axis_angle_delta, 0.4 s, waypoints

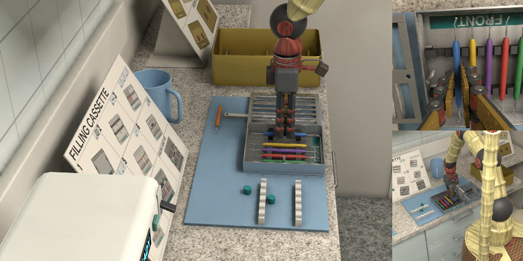R 576 -257 56, -1 0 -100, 26 97 0, 9. Camera 934 1060 884, -9 -85 -52, -99 13 -4

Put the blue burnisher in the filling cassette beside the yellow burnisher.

position: 0.0 0.0 -1.6; rotation: -0.18 -0.98 0.03 0.5; gripper: 1.9
